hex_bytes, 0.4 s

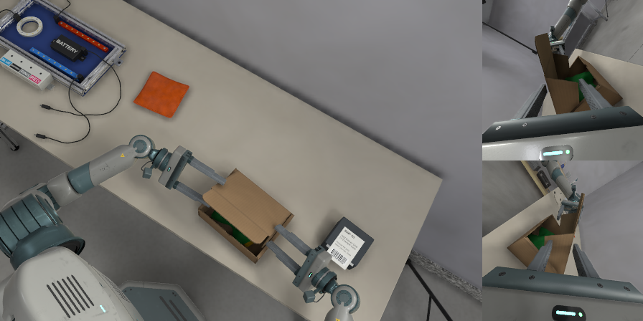R 196 1236 301, -66 27 70, 30 -76 58, 53. L 14 1244 439, 86 17 -48, -42 76 -49, 84. Base. Camera 2209, 7 91 40, 100 -8 0

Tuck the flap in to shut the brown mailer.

8F59626636AF6CC919FFF8008008008008008007BD800800800
